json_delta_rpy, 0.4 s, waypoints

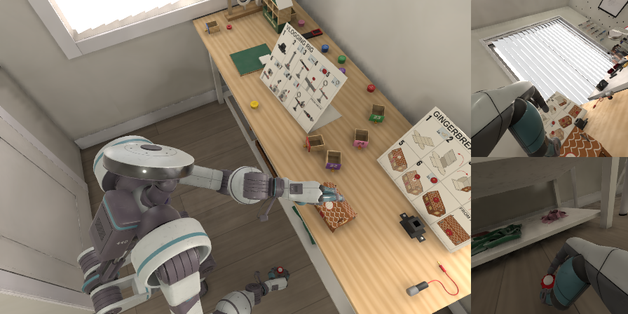R 512 -283 56, 51 49 -70, 69 -72 0, 21, tips 22 28 153, 23 84 154, 9 55 83. L 645 -314 949, 67 -33 -67, -46 52 -72, 40, tips 22 -17 151, 22 -100 152, 9 -54 92. Base. Camera 236 -542 1915, 21 48 -85, 85 -53 -9

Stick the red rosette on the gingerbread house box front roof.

{"right": {"position": {"x": -15.0, "y": -6.4, "z": 91.7}, "rotation": {"roll": 10.9, "pitch": 2.0, "yaw": 3.8}, "grip": 0.05, "thumb": {"thumb_x": 1.0, "thumb_y": 9.2, "thumb_z": -1.0}, "index": {"index_x": 0.6, "index_y": -8.1, "index_z": -1.0}, "middle": {"middle_x": 0.0, "middle_y": 1.0, "middle_z": -3.0}}, "left": {"position": {"x": -3.1, "y": -6.0, "z": -1.1}, "rotation": {"roll": 1.3, "pitch": -12.1, "yaw": -5.1}, "grip": 0.27, "thumb": {"thumb_x": -1.0, "thumb_y": 2.0, "thumb_z": -1.8}, "index": {"index_x": 0.1, "index_y": 1.0, "index_z": -5.9}, "middle": {"middle_x": 0.0, "middle_y": -0.9, "middle_z": 0.6}}, "base": {"forward": 0.1, "left": 0.0, "turn_left": 0.0}}
